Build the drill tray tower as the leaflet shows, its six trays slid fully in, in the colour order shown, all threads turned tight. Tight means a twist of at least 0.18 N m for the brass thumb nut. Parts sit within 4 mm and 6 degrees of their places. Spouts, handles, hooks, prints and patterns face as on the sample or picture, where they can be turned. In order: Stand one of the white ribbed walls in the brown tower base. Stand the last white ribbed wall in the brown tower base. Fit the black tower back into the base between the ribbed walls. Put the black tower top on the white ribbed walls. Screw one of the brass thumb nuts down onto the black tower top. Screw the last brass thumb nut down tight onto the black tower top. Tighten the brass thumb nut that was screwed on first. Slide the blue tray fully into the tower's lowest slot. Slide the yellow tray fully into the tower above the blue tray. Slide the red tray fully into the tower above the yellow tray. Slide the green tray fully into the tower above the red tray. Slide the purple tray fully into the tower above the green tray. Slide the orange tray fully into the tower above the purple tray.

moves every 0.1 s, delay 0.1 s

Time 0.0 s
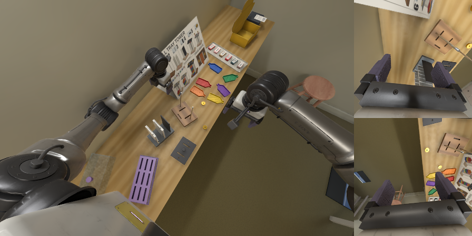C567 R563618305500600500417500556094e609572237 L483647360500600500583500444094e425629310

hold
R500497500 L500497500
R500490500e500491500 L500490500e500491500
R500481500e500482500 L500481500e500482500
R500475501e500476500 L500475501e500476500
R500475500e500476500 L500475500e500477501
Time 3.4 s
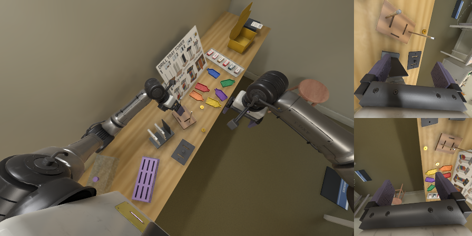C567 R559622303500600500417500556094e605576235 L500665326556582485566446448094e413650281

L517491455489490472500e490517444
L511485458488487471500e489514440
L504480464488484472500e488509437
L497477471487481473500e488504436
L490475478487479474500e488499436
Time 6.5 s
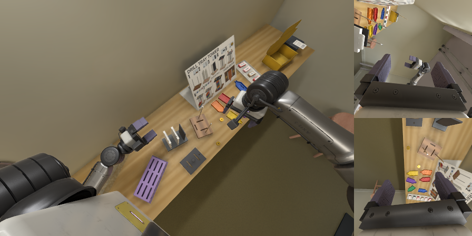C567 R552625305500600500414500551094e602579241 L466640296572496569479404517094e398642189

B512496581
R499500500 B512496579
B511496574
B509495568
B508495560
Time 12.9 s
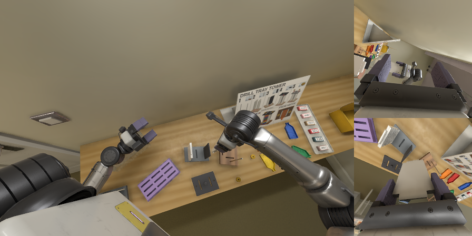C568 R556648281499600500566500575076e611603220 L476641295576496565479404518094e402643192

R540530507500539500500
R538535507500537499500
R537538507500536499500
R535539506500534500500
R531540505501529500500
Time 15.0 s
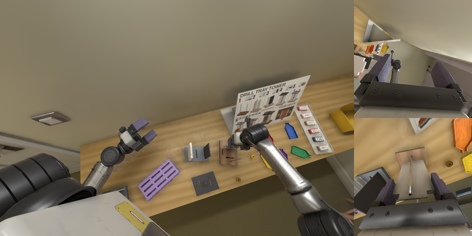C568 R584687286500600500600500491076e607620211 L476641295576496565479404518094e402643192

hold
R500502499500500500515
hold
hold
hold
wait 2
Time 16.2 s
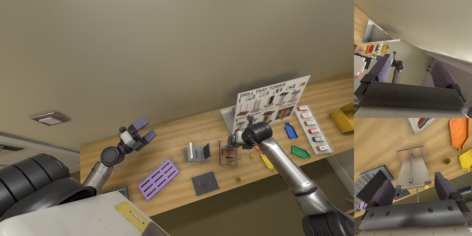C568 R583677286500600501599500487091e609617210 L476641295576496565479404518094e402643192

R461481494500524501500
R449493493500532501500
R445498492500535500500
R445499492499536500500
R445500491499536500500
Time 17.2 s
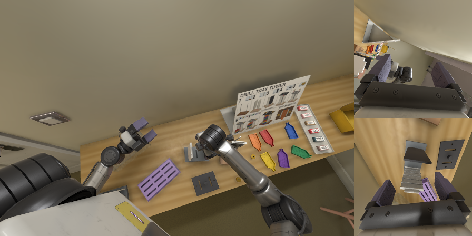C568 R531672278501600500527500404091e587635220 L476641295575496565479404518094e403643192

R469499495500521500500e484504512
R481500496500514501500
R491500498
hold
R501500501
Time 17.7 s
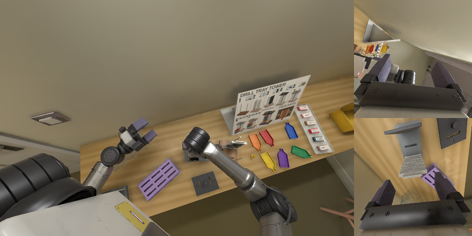C568 R521672276500600500505500400091e582637223 L476641295575496565479404518094e402643192

hold
hold
hold
R500510500
R500520500
R500527499499500499500
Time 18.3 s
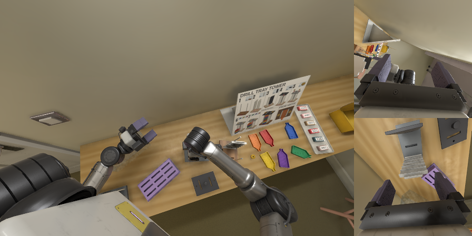C568 R521674277500600500505500400091e582638222 L476641295576496565479404518094e402643192

R500527499
R500524500500500500500
R500520500500500500460
R500513500500500500460
R500506500500500500460
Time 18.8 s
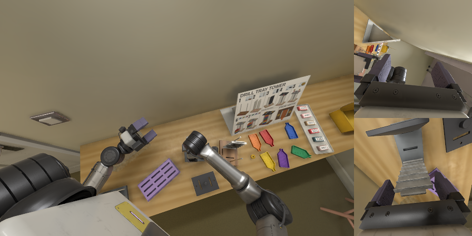C568 R521687276501600499505499400091e580641219 L476641295576496565479404518094e402643192

hold
hold
R500500501500500500460
R500500501500500500490
R500500500500500500490
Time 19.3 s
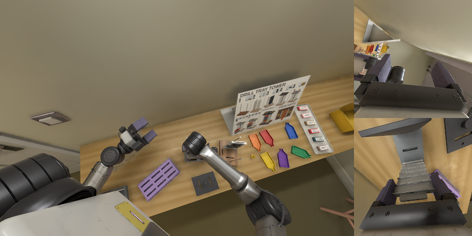C568 R521687276501600499505499400077e579641219 L476641295576496565479404518094e402643192

R500500500500500500490
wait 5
R500489500
R501476500
R504462500501497500500
R508454499500494500500e516481510
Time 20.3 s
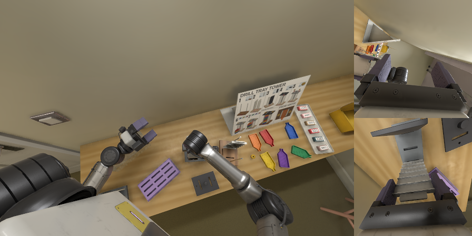C568 R522679276501600500507500400076e582638221 L476641295576496565479404518094e402643192

R515450499500490500500e527468515
R520450499500487500500e531461515
R523451499500486500500e535452515
R523453498499484500500e537444513
R530458498499480500500e535449504
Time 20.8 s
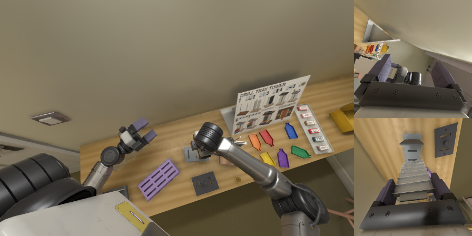C568 R532653276501600500529500404076e597617228 L476641295576496565479404518094e402643192

R537465497500476500500e532461490
R544476496500471500500e532469479
R549484496500467500500
R552489496500466500500
R553489496500465500500
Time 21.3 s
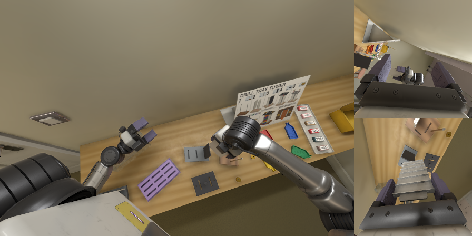C568 R555641274500600500573500432076e614600217 L476641295576496565479404518094e402643192

R553490496500465500500
R552493497500466500500
R547505496500468500500
R540520497500472500500
R525537498500482499500e501515484
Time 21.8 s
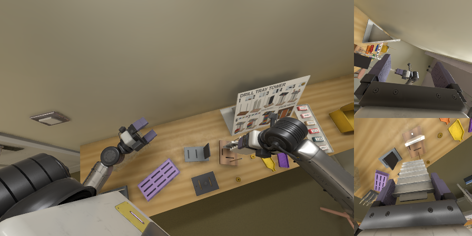C568 R580642272499600500599501483076e622594202 L476641295576496565479404518094e402643192

R511547499500492499500
R502553499
R500553500
R499552500
R499548500
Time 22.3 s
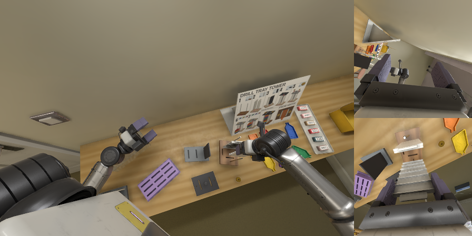C568 R583668272500600500600500490076e619606200 L476641295575496565479404518094e402643192

R500539500
R500527500
R500513501
R500504500
hold
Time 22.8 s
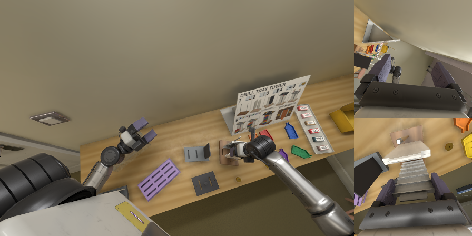C568 R583681272500600500600500490076e616612201 L476641295575496565479404518094e402643192

hold
R500505500
R500511500500499500500
R500512500
R500509500
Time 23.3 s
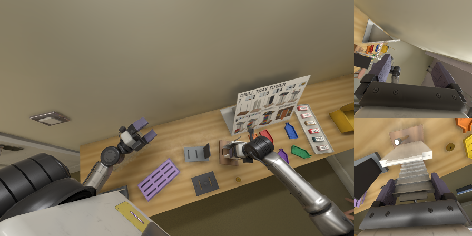C568 R583684272500600500600500491076e615614201 L476641295576496565479404518094e402643192

R500508501
R499508500
R500505500
R500502500500500501500
hold
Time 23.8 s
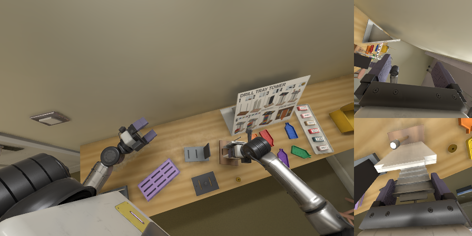C568 R583687272500600500600500491077e614615201 L476641295576496565479404518094e402643192

hold
R500502500500500500515
hold
R500502499500500501500
hold
R500500500
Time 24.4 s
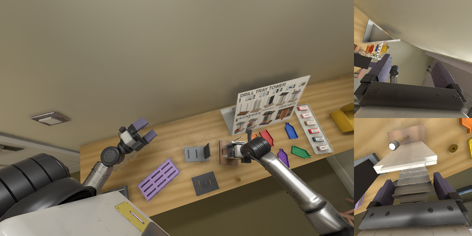C568 R583688272500600500600500491091e614615201 L476641295576496565479404518094e402643192

hold
R500498500
R500489500
R500477500500500500460
R497467501500500500460
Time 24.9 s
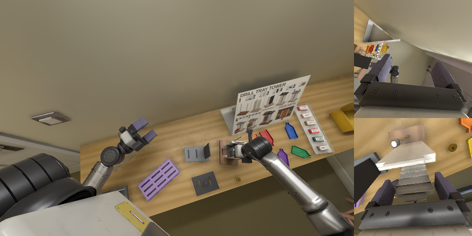C568 R583683272500600500600500491091e615613201 L476641295576496565479404518094e402643192

R491464502500499500460
R476471504500497500500
R460481506500495500460e493497522
R449492508500495500460
R448499509500495500466
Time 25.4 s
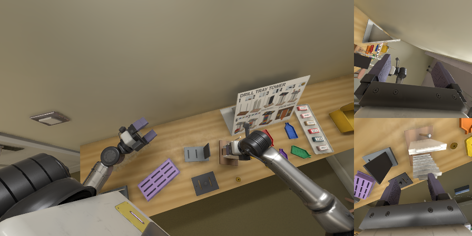C568 R568670274500600501600500497055e614610208 L476641295575496565479404518094e402643192

R449504508499494500500
R452505507499495500500
R462505506500496500500
R474504504500497500500
R487503502500498500500
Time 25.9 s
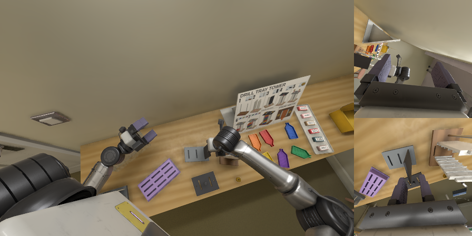C568 R546673277500600500600500505030e604616220 L476642295575496565479404518094e402643192

hold
R500500500
hold
R500501500
R500509500
R500517500
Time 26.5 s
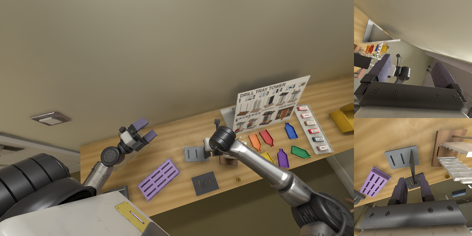C568 R545674278500600500600500505030e603617221 L476642295576496565479404518094e402643192

R500523500
R500525500
R500523500500501500500
R500519500500501500470
R500512500
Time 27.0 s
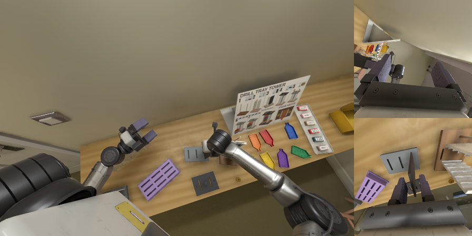C568 R545686278500600500600500505030e600622220 L476642295576496565479404518094e402643192

R500505500
R500501500
hold
hold
hold
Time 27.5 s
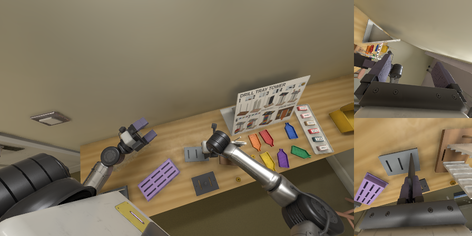C568 R545687278500600500600500505004e600623220 L476642295576496565479404518094e402643192

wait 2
R501488500
R502474500
R508460502
R514453502500502500500
R522450502500504500500
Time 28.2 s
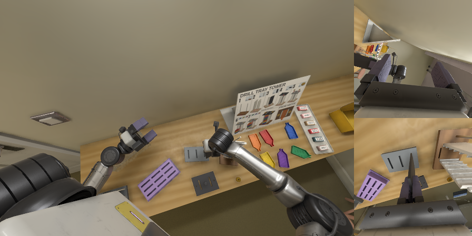C568 R547675278500600500600500504004e604616220 L476642295576496565479404518094e402643192

R529452502500505500500e522471493
R533454503500505500500e521470492
R534455503500505500500
R534456503500505500500
R534463503499504500500
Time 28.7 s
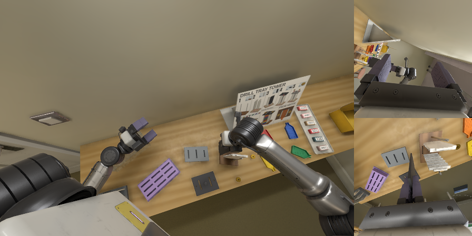C568 R563651279500600500600500495004e615602215 L476641295576496565479404518094e402643192

R527494503499504500500
R517529502
R507551500500501500500
R502555500
R500556500
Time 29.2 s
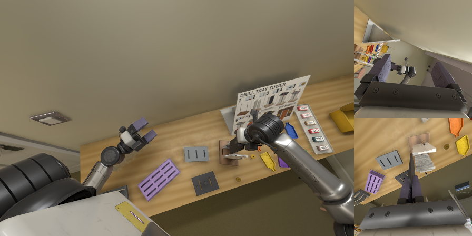C568 R573658280500600499600500491004e615606211 L476641295576496565479404518094e402643192

R499553500
R499542499
R500529500
R500515500
R500505500
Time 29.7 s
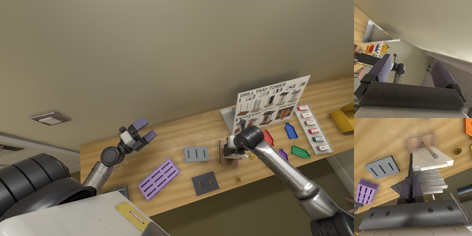C568 R573680280500600499600500491004e610615210 L476641295575496565479404518094e402643192

hold
hold
R500505500
R500510501500501500500
R500512500
R500509501501500500500
